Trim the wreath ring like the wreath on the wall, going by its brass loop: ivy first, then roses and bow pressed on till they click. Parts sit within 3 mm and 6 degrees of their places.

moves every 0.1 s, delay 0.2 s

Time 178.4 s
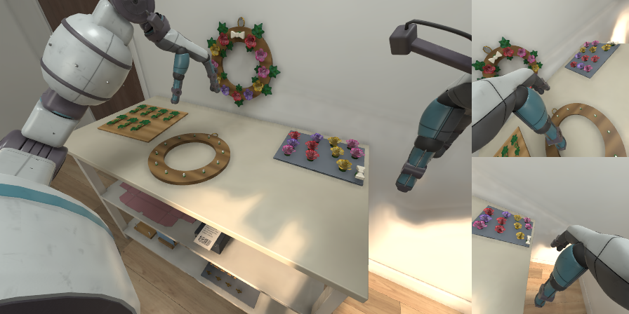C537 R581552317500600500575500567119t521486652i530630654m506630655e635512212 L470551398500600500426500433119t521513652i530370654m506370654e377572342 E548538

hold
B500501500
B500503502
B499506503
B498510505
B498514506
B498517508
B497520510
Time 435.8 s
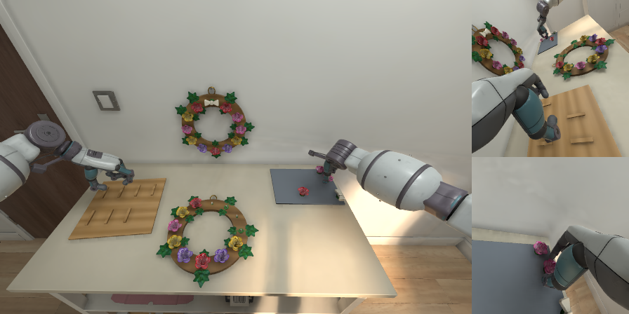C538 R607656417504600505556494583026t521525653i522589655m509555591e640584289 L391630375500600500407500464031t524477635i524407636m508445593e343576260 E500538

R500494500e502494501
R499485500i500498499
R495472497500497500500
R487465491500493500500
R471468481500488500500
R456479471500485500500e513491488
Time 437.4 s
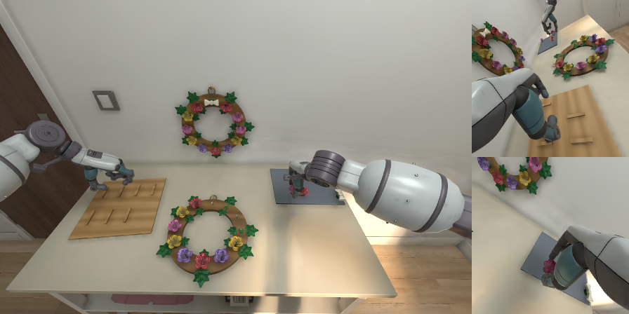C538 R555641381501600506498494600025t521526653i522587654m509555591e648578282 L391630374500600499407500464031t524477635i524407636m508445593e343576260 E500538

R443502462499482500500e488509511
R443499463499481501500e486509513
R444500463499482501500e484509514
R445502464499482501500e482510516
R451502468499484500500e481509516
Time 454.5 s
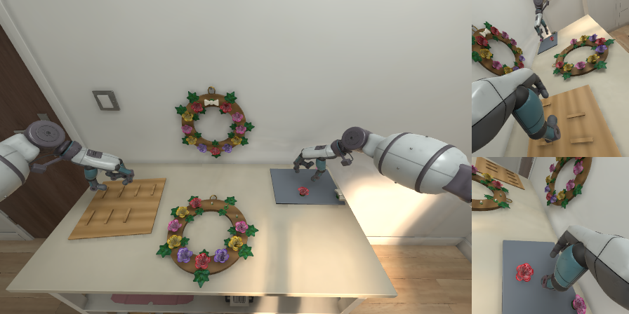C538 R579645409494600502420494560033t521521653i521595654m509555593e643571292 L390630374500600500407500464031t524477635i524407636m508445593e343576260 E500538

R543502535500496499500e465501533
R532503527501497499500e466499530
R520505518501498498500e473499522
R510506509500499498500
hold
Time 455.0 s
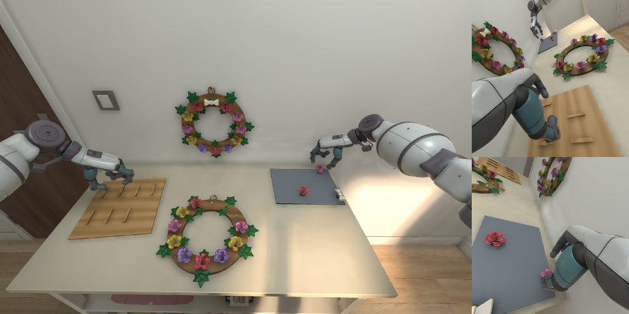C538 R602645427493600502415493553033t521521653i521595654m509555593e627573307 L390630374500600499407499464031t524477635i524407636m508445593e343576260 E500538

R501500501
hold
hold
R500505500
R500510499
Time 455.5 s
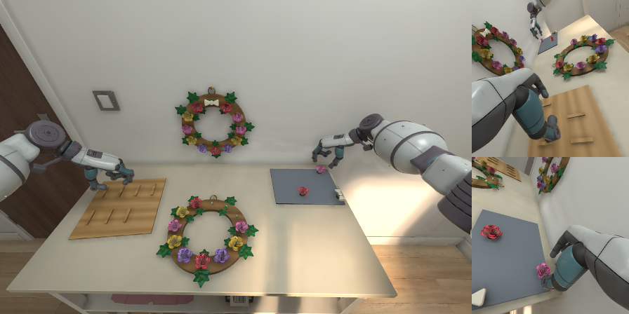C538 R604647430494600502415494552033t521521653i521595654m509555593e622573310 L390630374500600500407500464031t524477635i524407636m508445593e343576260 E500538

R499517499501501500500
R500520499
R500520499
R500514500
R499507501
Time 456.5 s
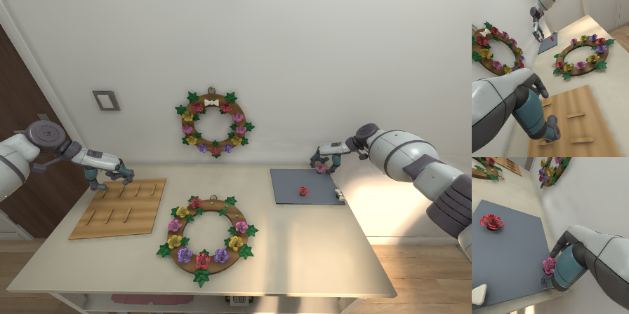C538 R604657429494600503415494553033t521521653i521595654m509555593e619578311 L391630374500600500407500464031t524477635i524407636m508445593e344576260 E500538

Rt501507500i501494500
Rt500510500i501491501
Rt500504500i501491501
Rt500499500i500501500
Ri500501499m500500499
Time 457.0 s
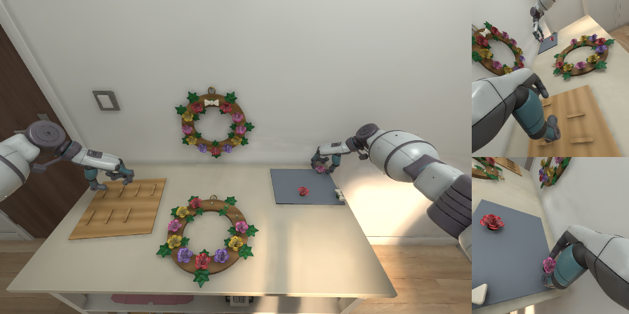C538 R604657429494600503415494553024t521528653i522590655m509555593e619578311 L391630374500600499407500464031t524477635i524407636m508445593e343576260 E500538

hold
Rt500504500i500498500m500500498
hold
hold
Rt500502500
R500499500
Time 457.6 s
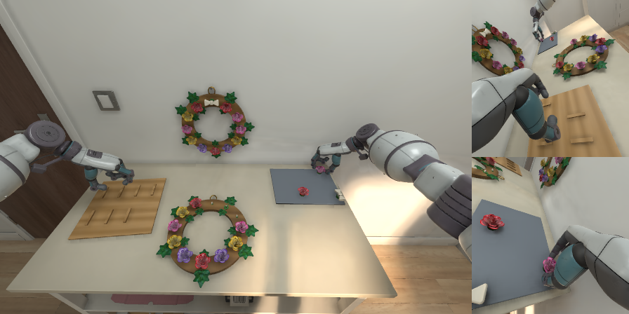C538 R604657429494600503415494553025t521528654i522590655m509555591e619578311 L391630374500600499407500464031t524477635i524407636m508445593e343576260 E500538

R500493501
R499485500
R495472497
R488465491500499499500e527483486
R472468482e534485478
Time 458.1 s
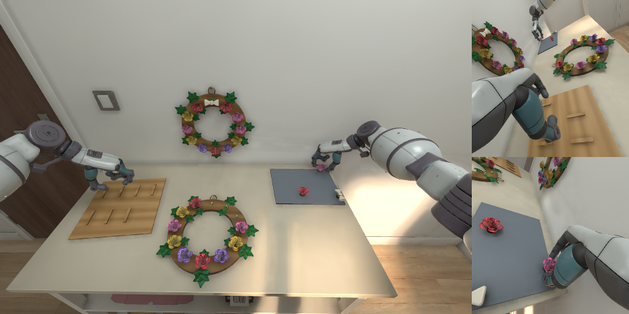C538 R604653429495600503415494553024t521528654i522590655m509555590e621576310 L391630374500600499407500464031t524477635i524407636m508445593e343576260 E500538

R456479472500499500500e534491474
R446493465500498501500e529498474
R444497464e523498478
R443500463e517499483
R443500464499499501500e512499487
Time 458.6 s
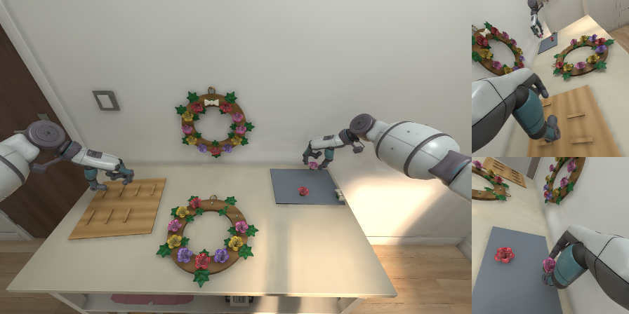C538 R586641418496600504414495551024t521528654i522590655m509555590e636571300 L390630374500600500407500464031t524477635i524407636m508445593e343576260 E500538

R443500464499498501500e507500492
R442501464e504499495
R443501464500498501500e503498497
R444500464500498501500e500498501
R444500464e497501503
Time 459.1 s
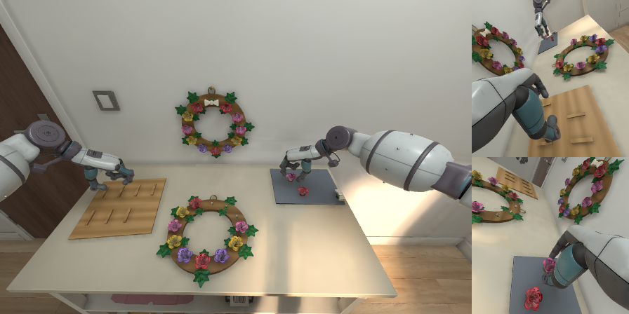C538 R557642399496600503413495550024t521528654i522590655m509555590e642570294 L391630374500600499407500464031t524477635i524407636m508445593e343576260 E500538

R443500464500498501500e494502506
R444500464e492502508
R444501464e489504511
R444499465500498501500e486506513
R445501465e483508514
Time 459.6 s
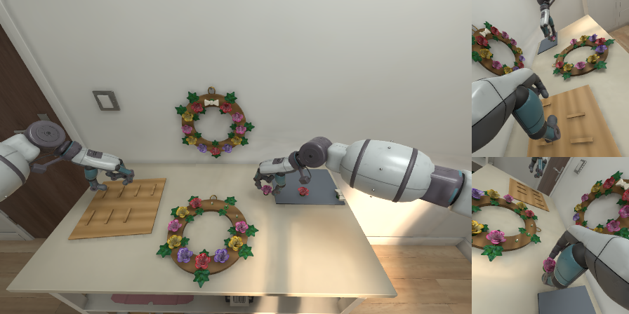C538 R529642381495600503412494547024t521528654i522590655m509555590e640570295 L391630374500600499407500464031t524477635i524407636m508445593e343576260 E500538

R451503468
R459506474500499500500
R474511483499499500500
R487513492t500502499i500497499
R497508498
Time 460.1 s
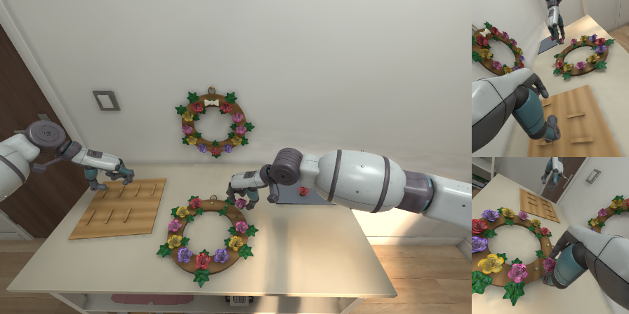C538 R505644365495600503411494545023t521528654i522589655m509555590e633574302 L391630374500600499407500464031t524477635i524407636m508445593e344576260 E500538

R500504499i500498500
hold
hold
hold
R500507501501500500500
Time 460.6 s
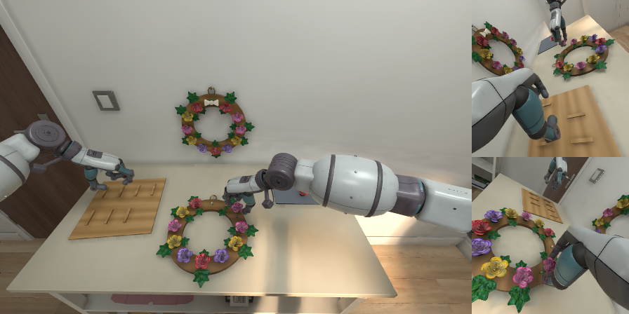C538 R503646364495600503411494545024t521528653i522590655m509555590e630576302 L390630374500600500407500464031t524477635i524407636m508445593e343576260 E500538

R500513500
R500515499501500501500
R499510500
R500506500
hold
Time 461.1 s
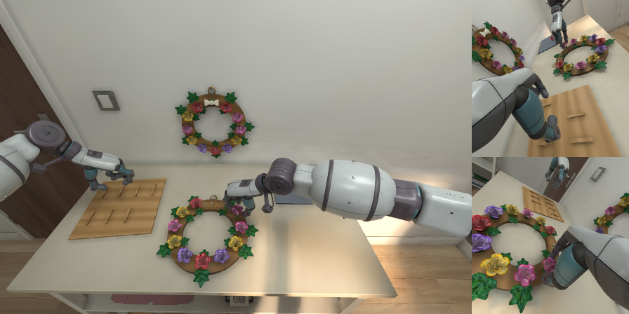C538 R503651364494600504411493545024t521528653i522590655m509555590e630579302 L391630374500600499407500464031t524477635i524407636m508445593e343576260 E500538

R500501500
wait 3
R500501500
R500503500
R500503500
R500503500
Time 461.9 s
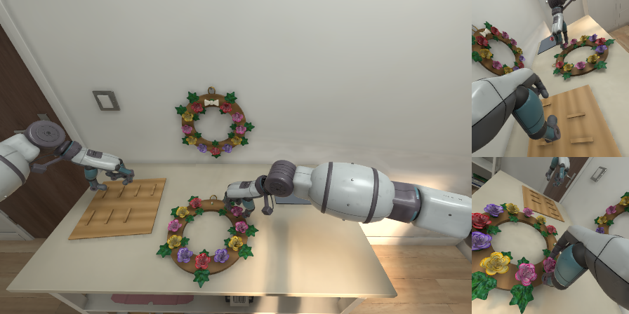C538 R503652364494600504411493545024t521528653i522590655m509555590e630580301 L390630374500600500407500464031t524477635i524407636m508445593e343576260 E500538

R500502500
R500502500
hold
hold
Rt500502500
Rt500501500i500499500
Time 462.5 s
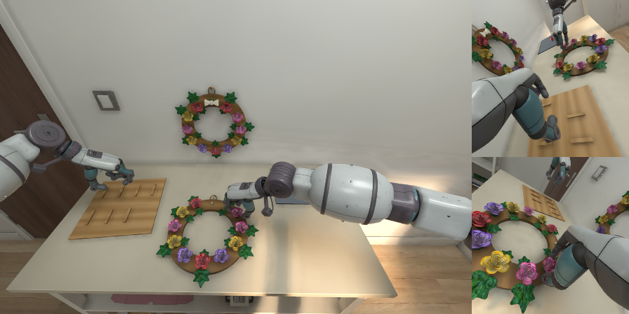C538 R503653364494600504411493545025t521527653i522590655m509555590e630580301 L391630374500600500407500464031t524477635i524407636m508445593e343576260 E500538

Rt500499500i500501500
hold
Rt500499500i500501500
Rt500499500i500501500
Rt500497500i499503500
Rt500495500i499504500m500500501
Rt500496500
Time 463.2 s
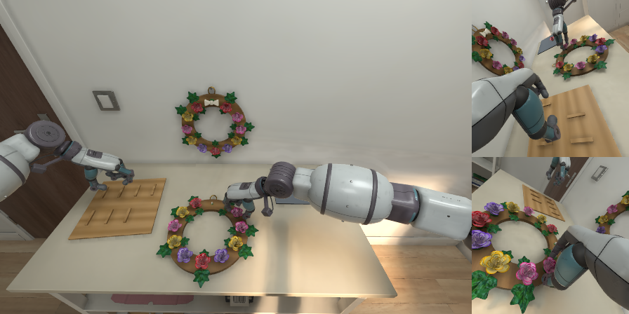C538 R503653364494600504411493545027t521526653i522592655m509555590e630580301 L391630374500600500407500464031t524477635i524407636m508445593e343576260 E500538

Ri500501499m500500502
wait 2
R500499500
R500493500
R503486501e504489502
R515479506500502500500
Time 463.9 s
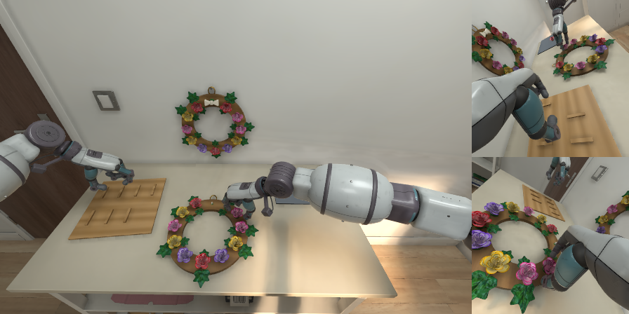C538 R503653364494600504411493545032t521522653i521595654m509555592e630580301 L391630374500600500407500464031t524477635i524407636m508445593e343576260 E500538

R531478512499505500500
R548484520499508500500
R559494524499509500500
R564500526499510500500e526488476
R564501527500510500500e523487478
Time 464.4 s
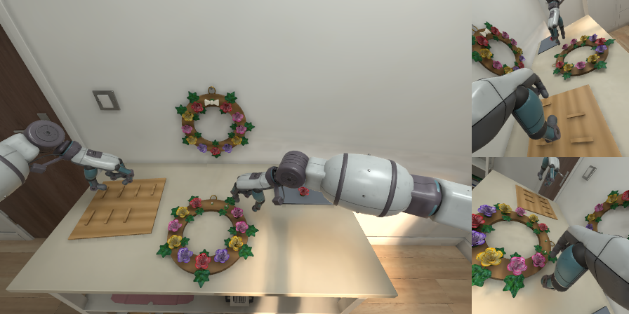C538 R514644368494600504414493550032t521522653i521595654m509555592e637574298 L391630374500600500407500464031t524477635i524407636m508445593e344576260 E500538

R563501527500511500500e521488479
R563501526500510499500
R563500526499510499500
R563499526500510500500
R558501524500510500500e511493486
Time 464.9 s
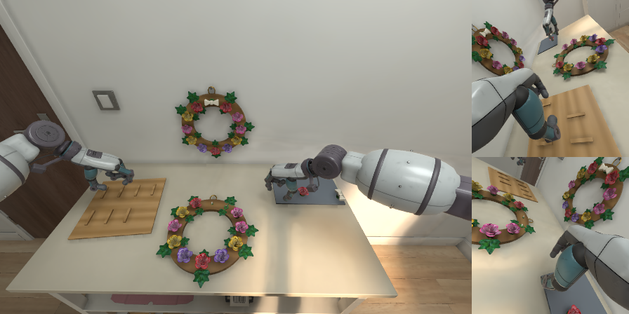C538 R546645382495600504424493565032t521522653i521595654m509555592e648568286 L391630374500600499407500464031t524477635i524407636m508445593e343576260 E500538

R549502520500508500500
R533504514500506499500
R519507508
R508506504
hold
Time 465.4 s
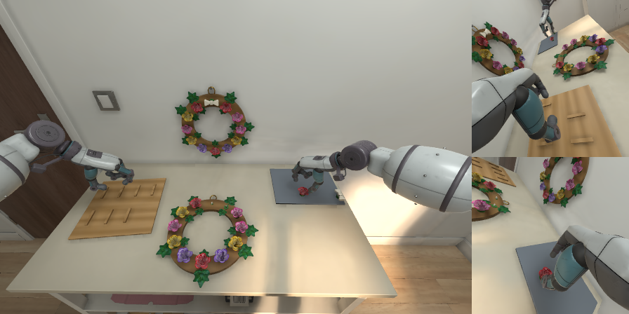C538 R572645393495600504435494575033t521522653i521595654m509555592e653566280 L390630374500600500407500464031t524477635i524407636m508445593e343576260 E500538

hold
hold
R499505500500501500500t501498500i500502500
R499510500500502500500
R499517499500502500500
